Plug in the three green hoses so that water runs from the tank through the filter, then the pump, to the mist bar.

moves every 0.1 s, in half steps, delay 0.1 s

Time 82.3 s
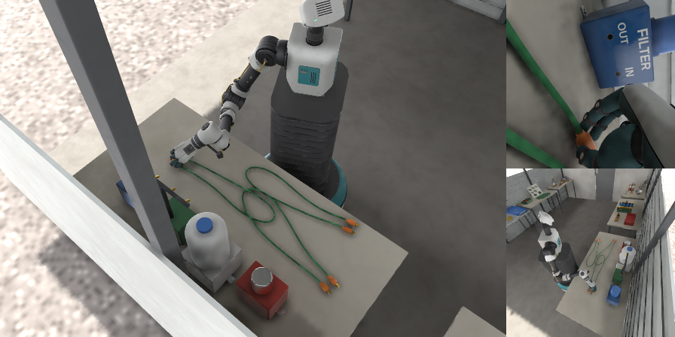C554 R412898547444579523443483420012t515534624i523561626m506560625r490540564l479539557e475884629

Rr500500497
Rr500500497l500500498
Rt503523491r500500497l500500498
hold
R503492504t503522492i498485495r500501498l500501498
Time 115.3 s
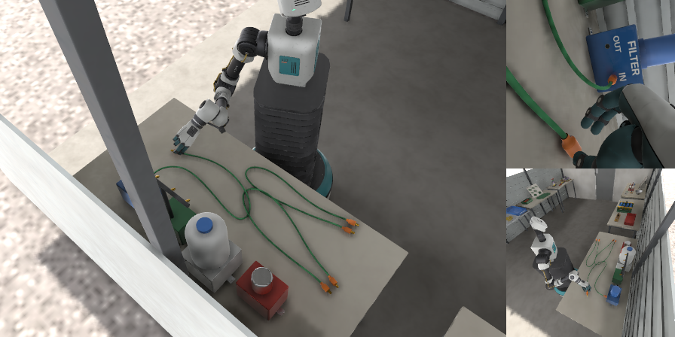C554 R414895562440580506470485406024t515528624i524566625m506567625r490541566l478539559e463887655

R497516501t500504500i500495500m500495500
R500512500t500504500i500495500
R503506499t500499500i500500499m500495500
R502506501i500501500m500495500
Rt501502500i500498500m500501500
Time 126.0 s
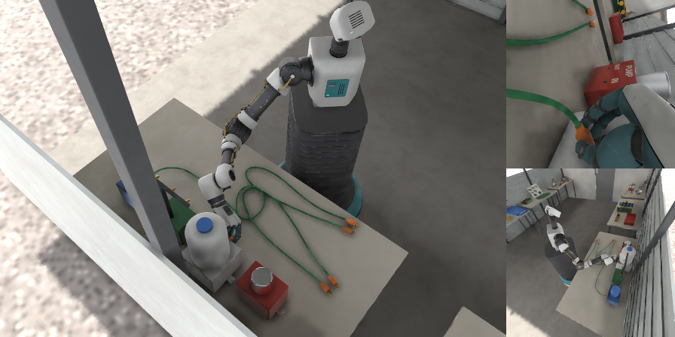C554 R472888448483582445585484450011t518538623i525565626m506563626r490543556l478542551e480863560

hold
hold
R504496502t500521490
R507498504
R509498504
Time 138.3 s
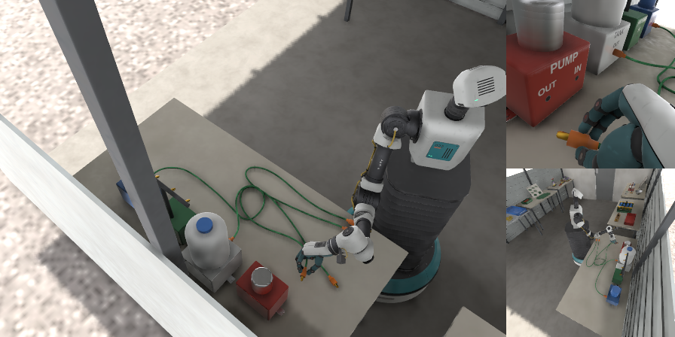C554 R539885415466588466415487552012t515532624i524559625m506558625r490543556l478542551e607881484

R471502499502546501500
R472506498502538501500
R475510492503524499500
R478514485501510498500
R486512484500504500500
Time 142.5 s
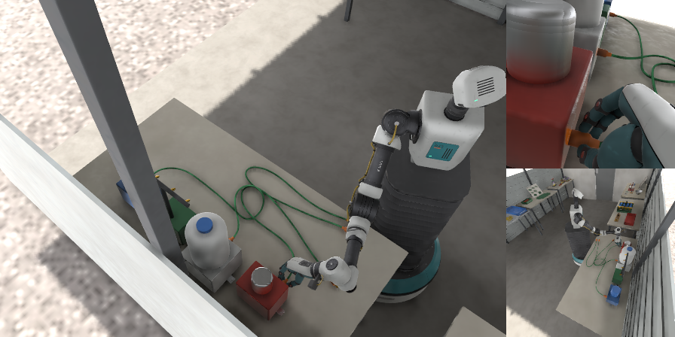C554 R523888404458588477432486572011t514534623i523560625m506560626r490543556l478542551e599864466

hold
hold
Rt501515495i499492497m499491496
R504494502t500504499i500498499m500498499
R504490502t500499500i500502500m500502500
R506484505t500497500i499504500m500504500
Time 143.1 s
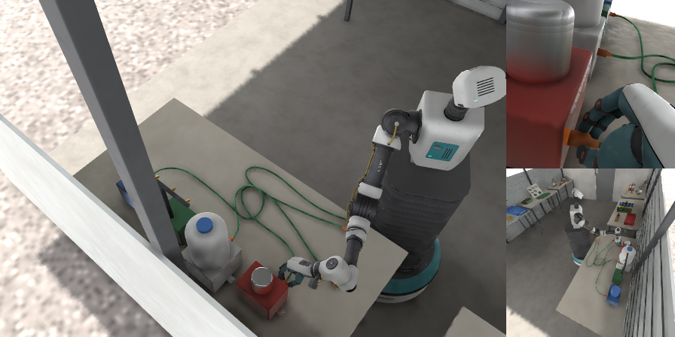C554 R523888405458588477432487572013t515533624i524561625m506560626r490543556l478542551e599864466

R514474516t500494500i500507500m500509500r500499501l500500501
R524468528500498500500t500493500i500506500m500508499r500498504l500498504
R532460534500484500500m500505499r500499503l500499503
R538456536500466500500t500498500r500499506l501498505
R542462536500452500500t501500501l500500503
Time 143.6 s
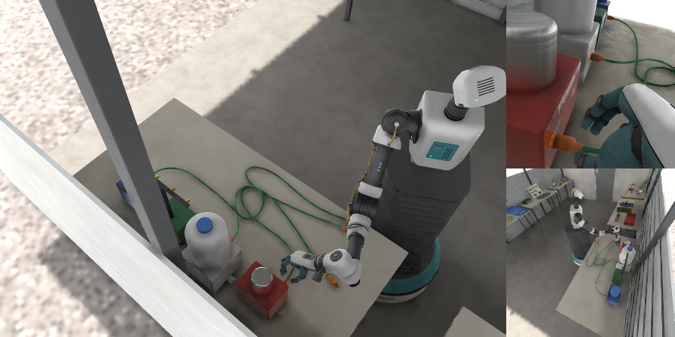C554 R528881410460588474427487567028t514525623i524568625m506569625r490542559l478541554e601872473

R549472533497444501500m500499500r500500504l500500503
R553486528497440501500r500500502l501500502
R555496525497438501500r500500502l501500501
R555504520499438502500l501500501
R555506520497440501500
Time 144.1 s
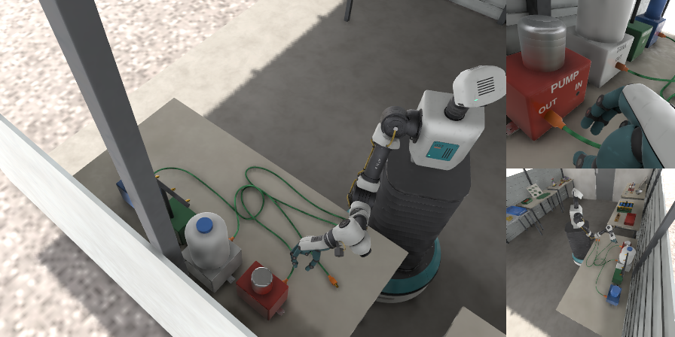C554 R543877416480587456403487519028t515526624i524568625m506568625r490541565l478540558e603885493

R556508518498440499500r500499501l500499501
R556508518498440499500
R554508517497440501500
R551508518497442501500
R546510516498448499500
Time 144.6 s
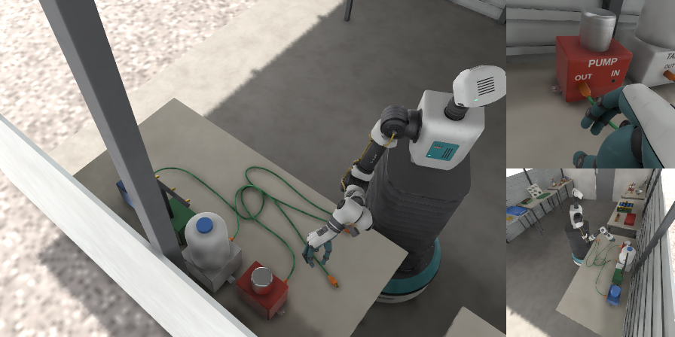C554 R555880420502586450405486474027t515526624i524568625m506568625r490540566l478539559e597889516

R537512511498456499500
R523514507498466499500
R512514503500476500500
R506508501500488500500
R503502499
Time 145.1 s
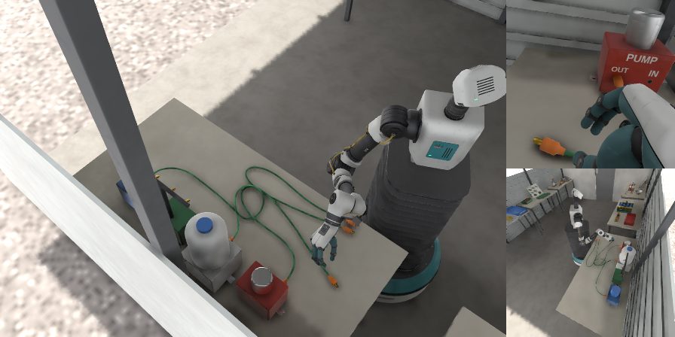C554 R562884422517586452417486445027t515526624i524568625m506568625r490540566l478539559e587885529

hold
hold
hold
R506510483498504499500
R515526465498508499500
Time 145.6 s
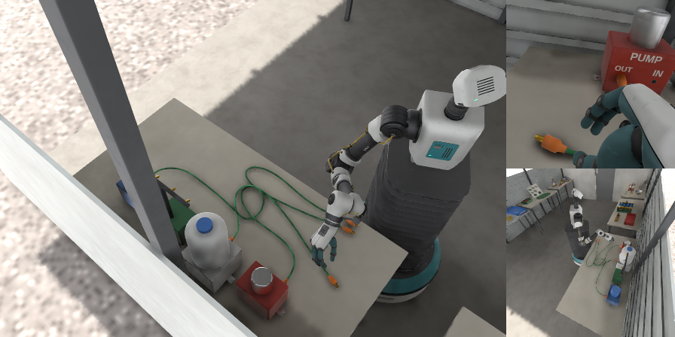C554 R562885421517586452417486446027t515526624i524568625m506568625r490540566l478539559e589886528

R522544451500510500500
R523550453499508502500t500505500i500496500m500495500
R518548464
R511536481500502500500t500505500i500496500m500495500
R505522494t500504500i500496500m500495500
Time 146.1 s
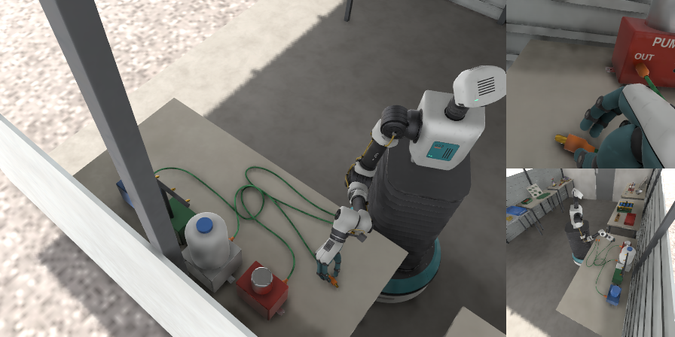C554 R567897411515586451414486450018t515531625i524564625m506563625r490540566l478539559e607892516

R503512499t500504500i500496500m500495500
R502506501t499500500i500496500m501500500
R502506501t499502499i500500499m500499499
Rt500511497i499496499m499495498r500500499l501500499
Rt501521493i498492497m499490496r500500497l501500497
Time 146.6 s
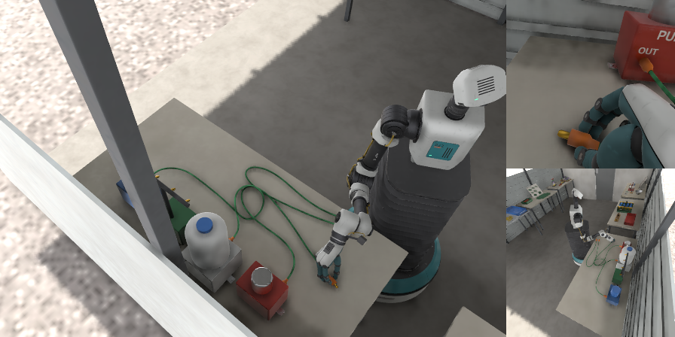C554 R567898411515585450414486450014t516532624i524562625m506561625r490540566l478539559e608892517

Rt502526490i498488496m499488495
Rr500500497l501501497
Rt502523491i498487496m499488495r500500497
Rl501501498
Rm500488495r500500497l500500498
R504494502t501521492i499489496m500490496l500500498
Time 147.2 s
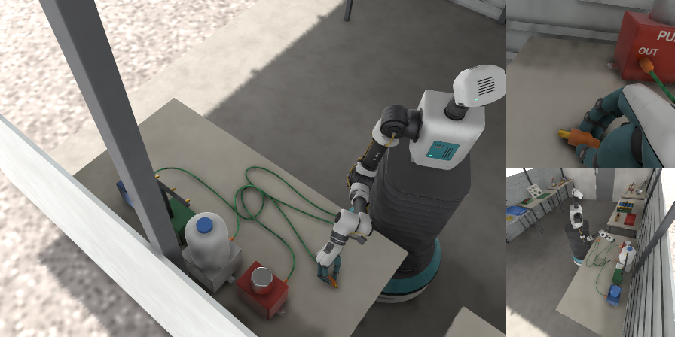C554 R566898411515585450414486450011t516534624i523561625m505560625r490540561l479540554e608892517

R504476502t501519493r500501497l500500498
R504456500500510500500t501518493i498490496m500491496l500501498
R504446500500524500500t502517494i498491497r500501498
R506448501502536501500r500501498
R506448501502542501500t502517494i499492497m499492496l500501499
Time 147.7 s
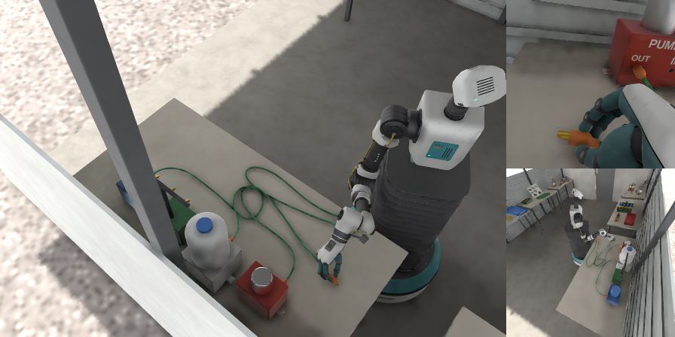C554 R567890411508586449408486463012t515534624i524561625m507560625r490541557l478541552e614892509

R506454501502540501500r500501499
R504460500503534499500t502516494r500502499
R504470502503528499500t502516495
R504476502502520501500m500492497
R504484502500512500500
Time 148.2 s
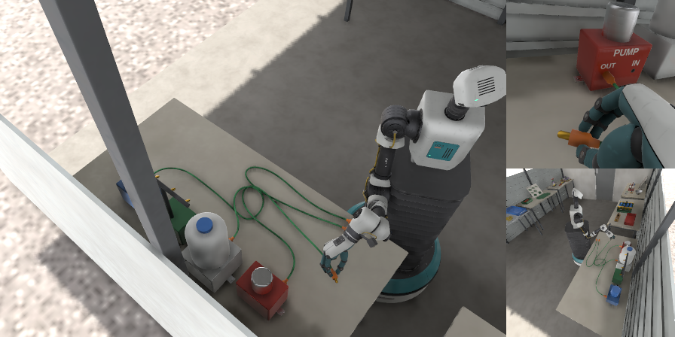C554 R567881411494587450401487489012t515534624i524561625m506560625r490543556l478542551e624890496

hold
R502494501500502500500
hold
hold
hold
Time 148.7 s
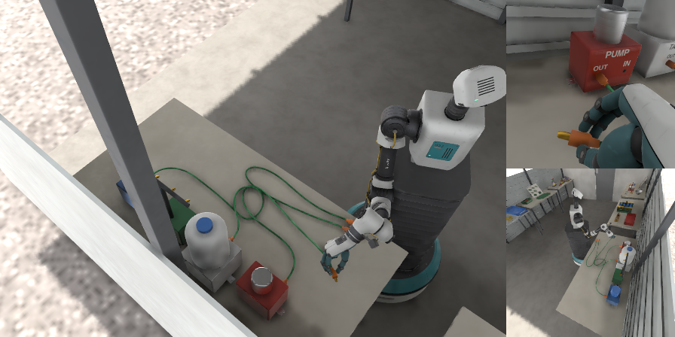C554 R567880411493587451401487491012t515534624i524561625m506561625r490543556l478542551e625889495

B500498498
B502491487
B504479470
B506466452
B507457441
B507454437
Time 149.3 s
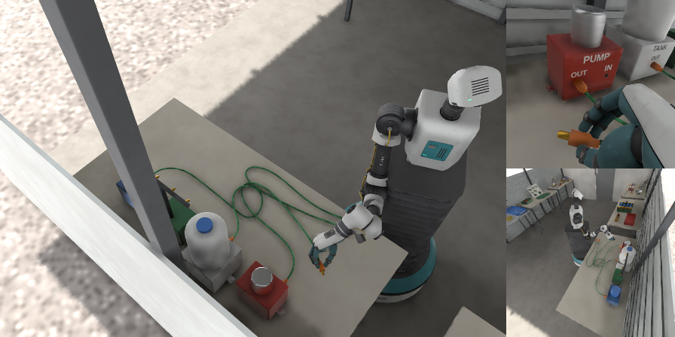C554 R542880426487587452401487504012t515534624i524561625m506560625r490543556l478542551e609889502

B507455439
Rt503516495 B506463448
B504475464
B501489483
hold
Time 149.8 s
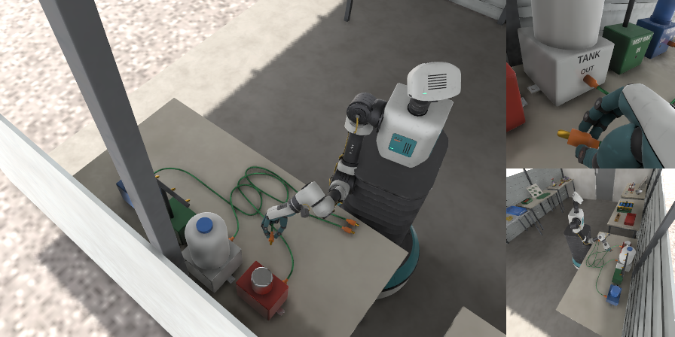C554 R511881451480587454403488519012t516533624i524561625m506560625r490543556l478542551e591889514

hold
hold
hold
hold
hold
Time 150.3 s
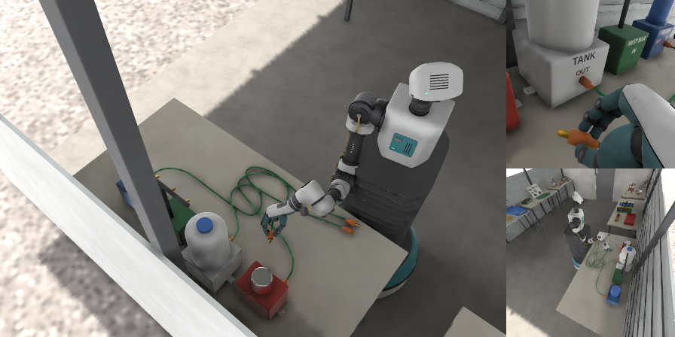C554 R512880450480587455403487519012t516533624i524561625m506560625r490543556l478542551e591889515

hold
hold
R485492513500504500500
R462490528500510500500
R435488546502516501500
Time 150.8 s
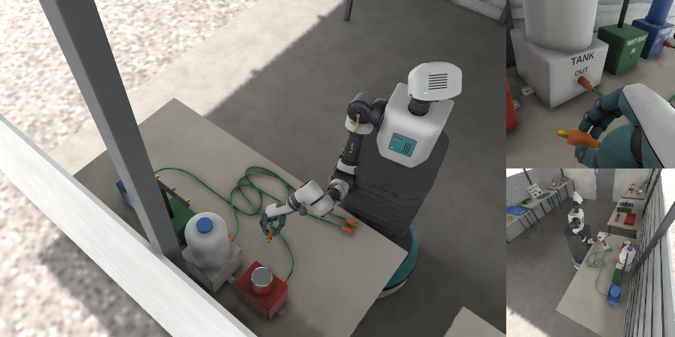C554 R508880453478587455403487522012t517533624i524561625m506559625r490543556l478542551e586889517

R422488555502520501500
R411486563502524501500
R408490564502524501500
R408492564502524501500
R408494564502524501500t500516494
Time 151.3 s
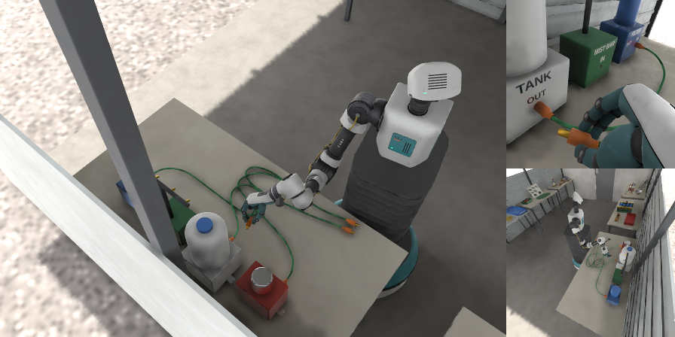C554 R488878466471587460408487538012t517533624i524561625m506559625r490543556l478542551e563885530

R408494564502524501500
R408496564502524501500
R409498562502524501500
R409502562500524500500
R410508561502524501500
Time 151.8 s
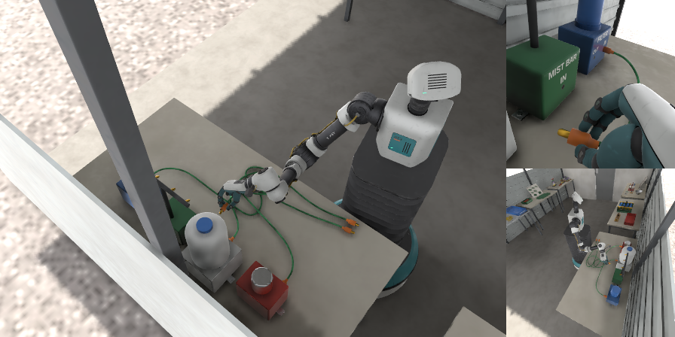C554 R464879482464588468418486556012t517533624i524561625m506559625r490543556l478542551e547875540

R413518555502522501500
R425526530502520501500
R439532506502516501500
R459530484
R477522480
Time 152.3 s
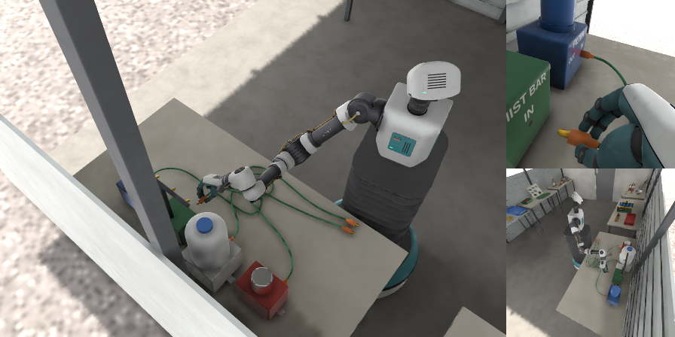C554 R443886491459588476429486569012t517533624i524561625m506559625r490543556l478542551e542870534

R492510485
hold
hold
Rt499516495
hold
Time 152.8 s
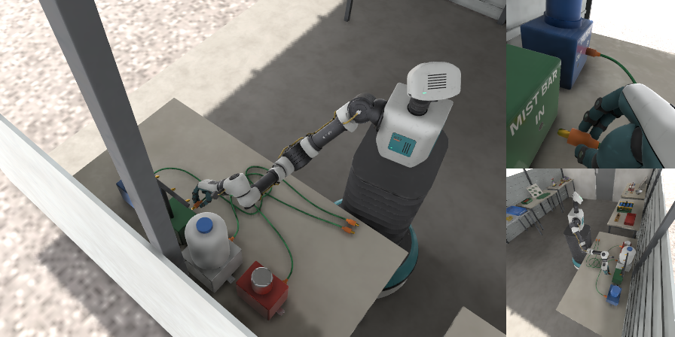C554 R442888489459588476429485569012t516533624i524561625m506559625r490543556l478542551e542869531

hold
R503496499
hold
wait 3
R495496496
R490496488497500501500
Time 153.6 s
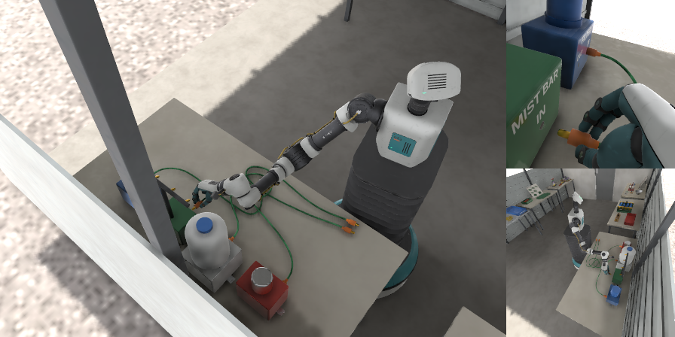C554 R441888488459588476429485569012t516533624i524561625m506559625r490543556l478542551e542869530

R487496485
R487494485
R489494486
R489494486
R491496487
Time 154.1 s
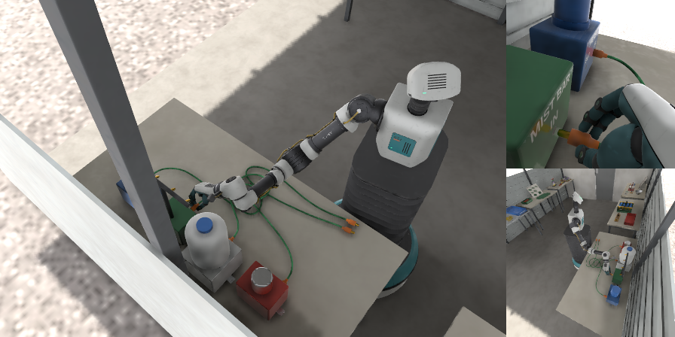C554 R437888484459588475429486569012t516533624i524561625m506559625r490543556l478542551e541866524

R491494487
R492496485
R491494482
R493496483499498502500
hold
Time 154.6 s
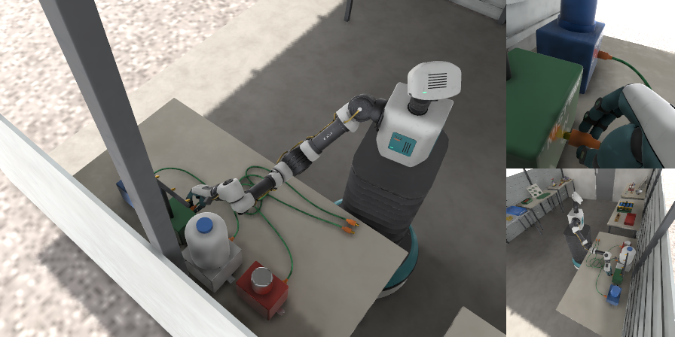C554 R435888482459588476429486569012t514533624i524560625m506560625r490543556l478542551e540864519

hold
R501496489t504519493i498491497m500490495
R501496485t504523491i498489496m500488494
R499496479
R496496476t504523491i498488496
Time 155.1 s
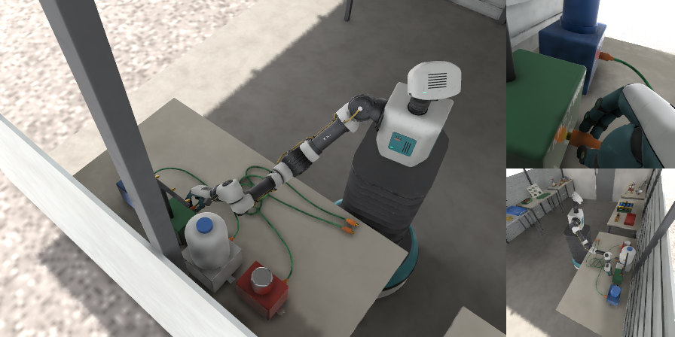C554 R435888482458588476429485569011t514534624i523561625m506560624r490543556l478542551e540863518

R494496472t504524490i498489496m500488495
R494496471
R495498469
R496498467
R496498467
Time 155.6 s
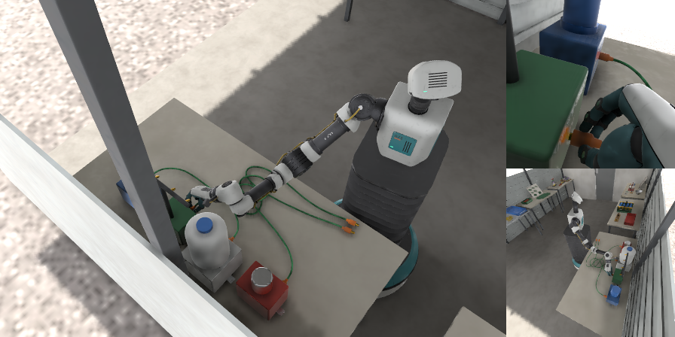C554 R435887481458588478430485570011t513535623i523561625m506562625r490543556l478542551e540862516

hold
R497498479
R499498488
R502498496
R504498500
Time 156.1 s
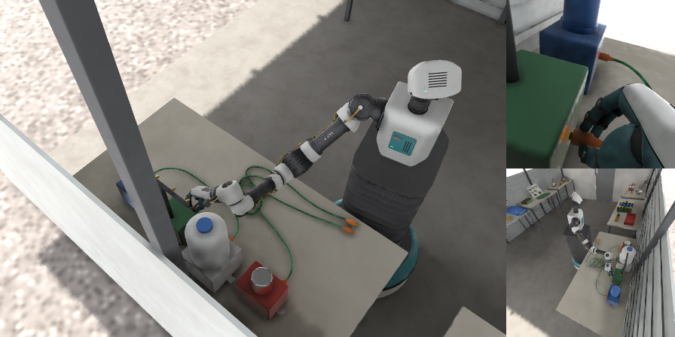C554 R435888481458588477430485570011t514535623i523562625m506562625r490543556l478542551e540863518

R504498500
hold
hold
R500498487
R498498481
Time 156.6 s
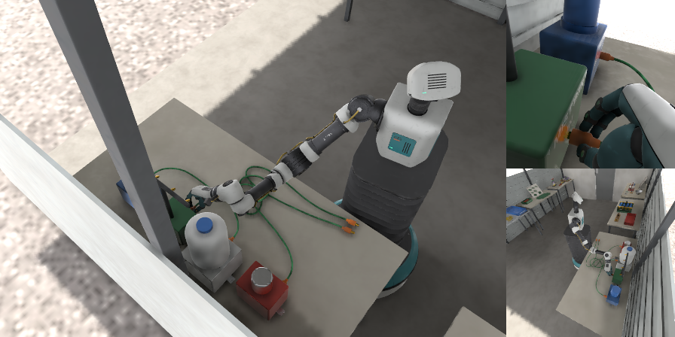C554 R435888482458588476429485569011t515535624i523562625m506561625r490543556l478542551e540864519

R496496476
R494496472
R493496470
R493498470
hold
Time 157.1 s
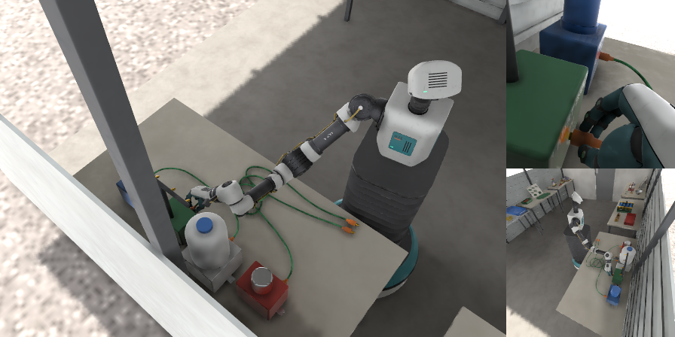C554 R435888481458588477430485570011t514535623i523562625m506562625r490543556l478542551e540862516

hold
hold
R499496484
R502496492
R504496500
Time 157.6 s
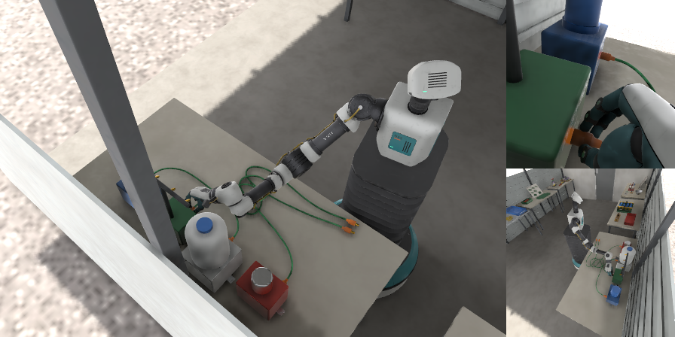C554 R434888481458588477430485570011t513535623i523562625m506562625r490543556l478542551e540862517

R507496504
R507496504
hold
hold
R508496502
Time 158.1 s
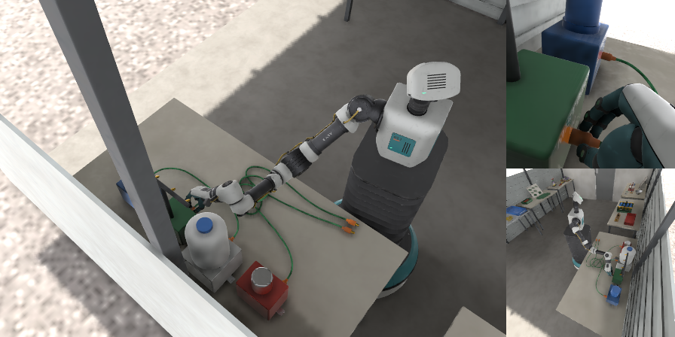C554 R435888481458587475429485569011t515535624i524562625m507561625r490543556l478542551e540864519

R510496503
R509496504
Rt501523491m499488495
hold
hold
Rt500512496i499494498m500494497
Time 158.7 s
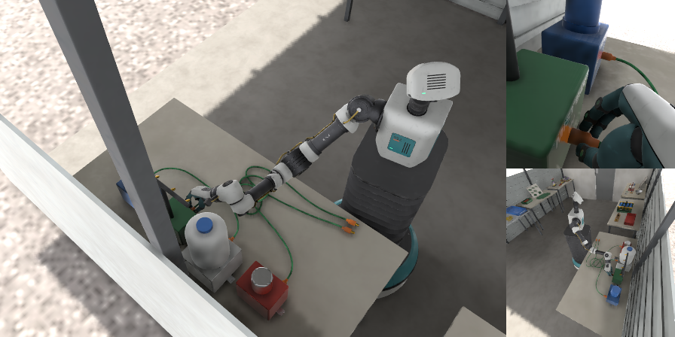C554 R435888481458587475429486569012t516535624i524562625m507561625r490543556l478542551e540864520

R505494503t500500499i500499500m501500500
R505490503t500498500i500502500m500502500
R506484505t500496500i500504500m500504500
R513476515500498500500t500492500i500507500m499507499r500499502l500499501
R519470525500492500500t499493500i500504500m500505500r500496504l501497503
R521464530500474500500r500499505l500499504
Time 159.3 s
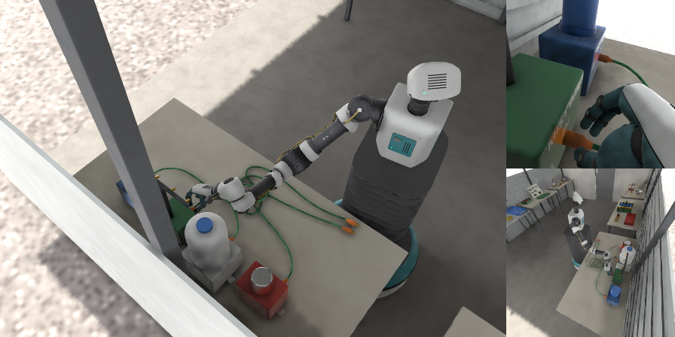C554 R437884484459587474427486567026t516527624i524569625m507568625r490541558l478540552e540866525

R522460528498456499500m500501500r500499503l500499503
R521460526498450499500r499501505l501499505
R519464520498454499500
R513472515500466500500l501500504
R509478509500476500500r500500502
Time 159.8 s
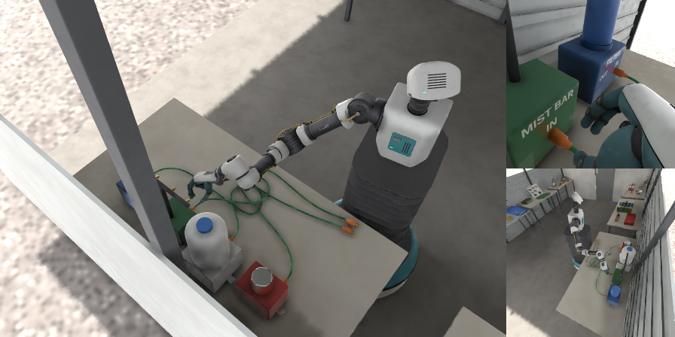C554 R442876489471587460408486536028t515526624i524568625m507569625r490541564l479539559e536863551

R507488504500488500500
Rr500499501
hold
hold
B499503498
B497512491
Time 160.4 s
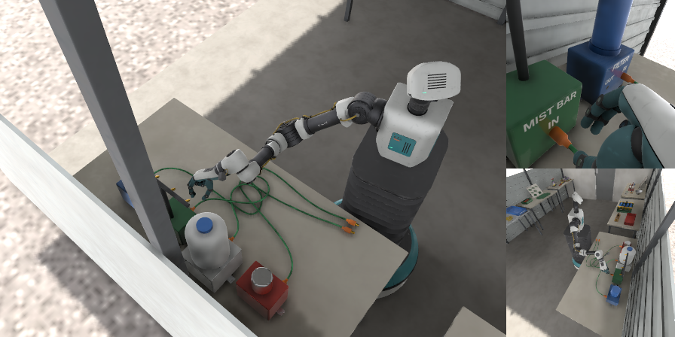C554 R442876490473587459407486533028t515526624i524568625m507569625r490540566l479539560e536861555

R504494502500500500500 B494524482
R509490500 B491537472
B489548465
B488555460
B487559457
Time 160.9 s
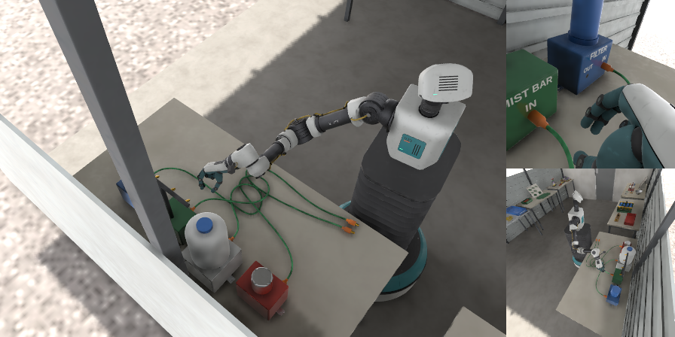C554 R456875502470587462410486541028t515526624i524568625m507569625r490540566l479539560e559861560

B487559457
B487556458
B489550462
B490542469
B493532477
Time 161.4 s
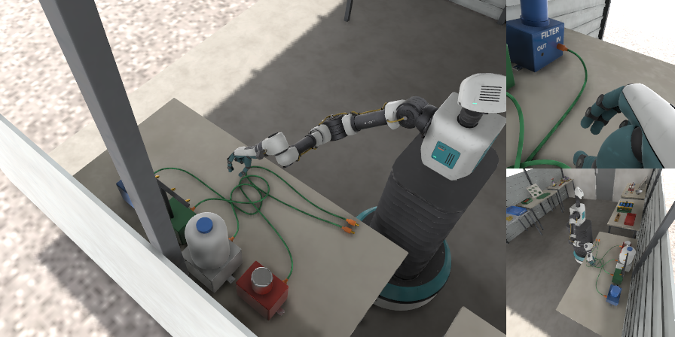C554 R485875521464587467417486555028t515526624i524568625m507569625r490540566l479539560e591861562

B496518486
hold
hold
hold
hold
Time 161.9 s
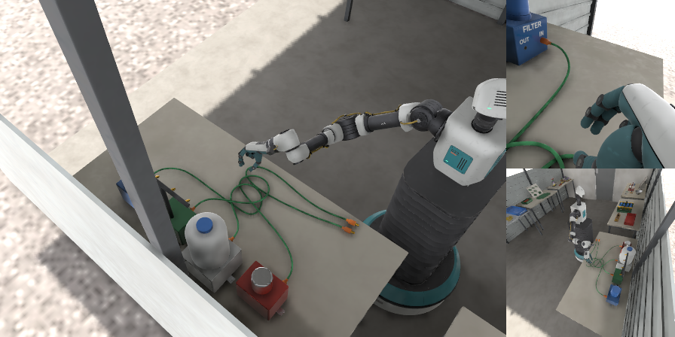C554 R488876524463587468419487557028t515526624i524568625m507569625r490540566l479539560e596861562

hold
hold
hold
hold
hold
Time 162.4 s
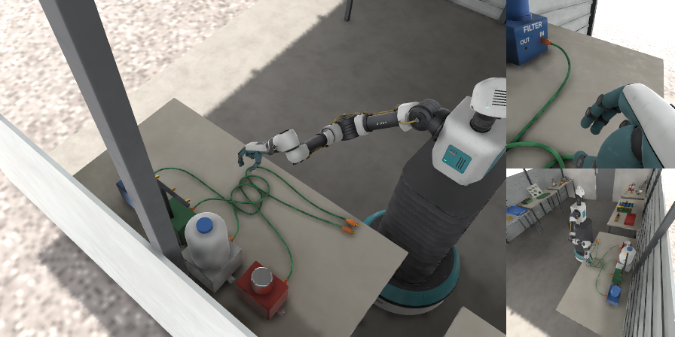C554 R489875524463587468419486557028t515526624i524568625m507569625r490540566l479539560e596861562

hold
hold
R511498477500490500500
R520500450500476500500
R530504417500462500500
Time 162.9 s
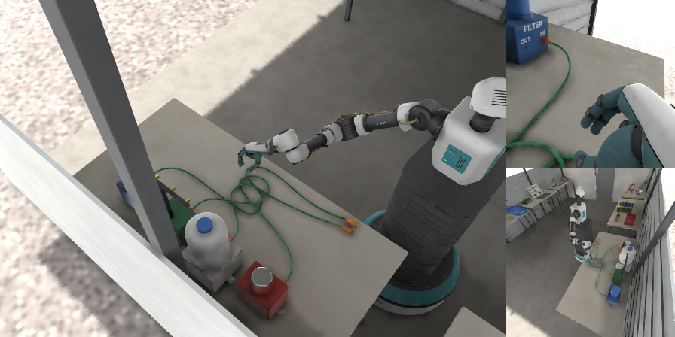C554 R490876519466587466415487551028t515526624i524568625m507569625r490540566l479539560e597862561

R541506398497452501500
R560506391497446501500
R576504399498444499500
R596504418498444499500
R610504434498444499500
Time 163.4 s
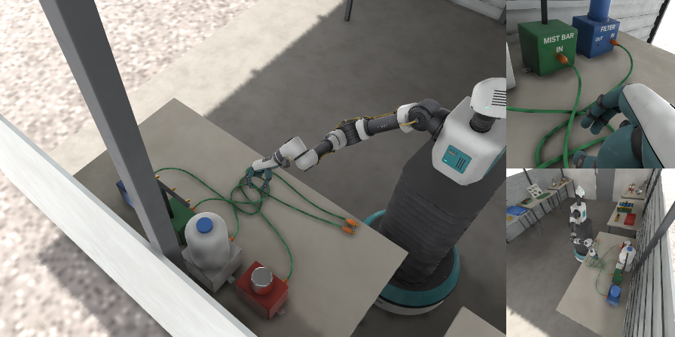C554 R504878496482587454402487514028t515526624i524568625m507569625r490540566l479539560e600867561

R620502450498442499500
R623500458498442499500
R627502460498442499500
R629502459498442499500
R628502458498442499500
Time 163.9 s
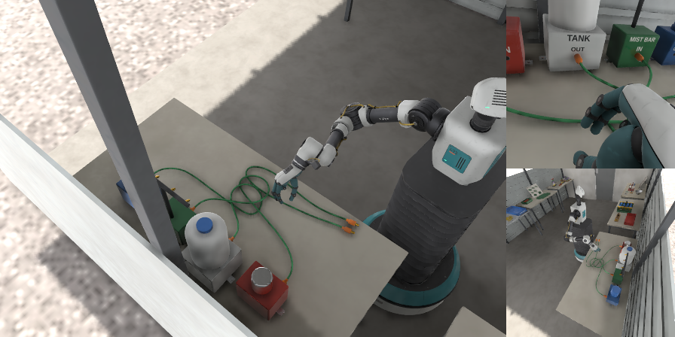C554 R534879484505587450407486467028t515526624i524568625m507569625r490540566l479539560e604856580

R628502458499442497500
R626504457499442497500
R622502460498444499500
R609504464498450499500
R591506469498458499500
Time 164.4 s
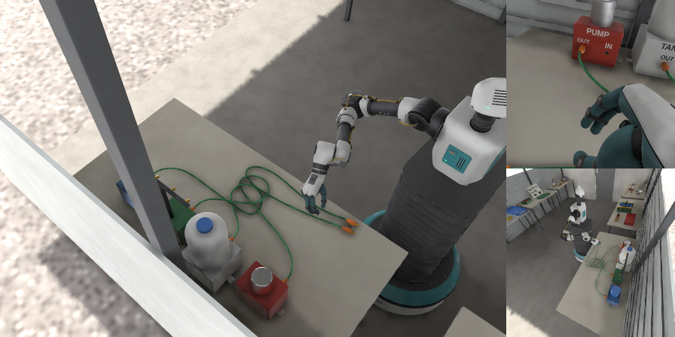C554 R568881473530586459436486425028t515526624i524568625m507569625r490540566l479539560e606854583

R563512475501470498500
R541516484501478498500
R519510494500488500500
hold
R503498499
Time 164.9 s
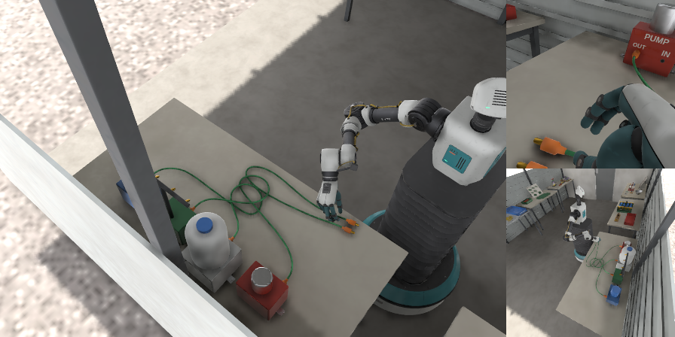C554 R577884470536586464449486415028t515526624i524568625m507569625r490540566l479539560e609863578

hold
hold
R514512485500502500500
R528528471
R539544461501504498500
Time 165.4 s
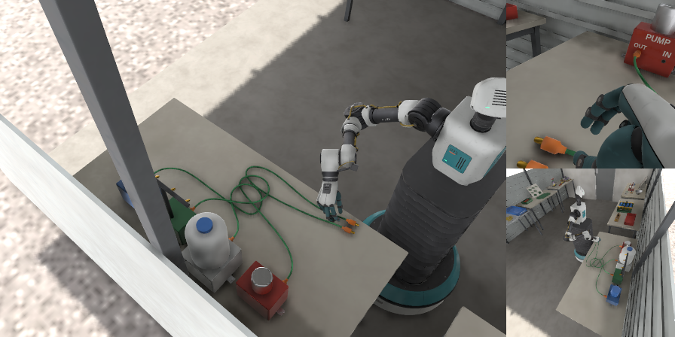C554 R579886469537586463449486415028t515526624i524568625m507569625r490540566l479539560e614871573

R540552464t500503500i500496500m500496500
R533550474
R520538486i500496500m500495500
R509524495t500502500i500496500m500495500
R503514499t499502500i500496500m500495500
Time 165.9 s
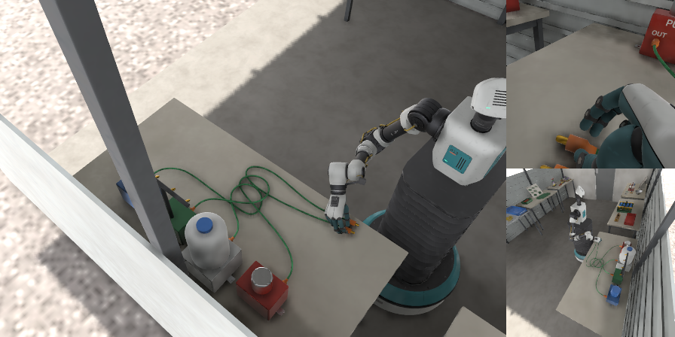C554 R586898462537586463447486416020t516529624i524563625m507563625r490540566l479539560e629886559

R503506499t499503500i500496500m500495500
R503506499i500496500m500495500
Rt499498500i499500500m499495500
Rt500504499i499498499m499498499
Rt501514496i499494498m499494497r500500498l500500498
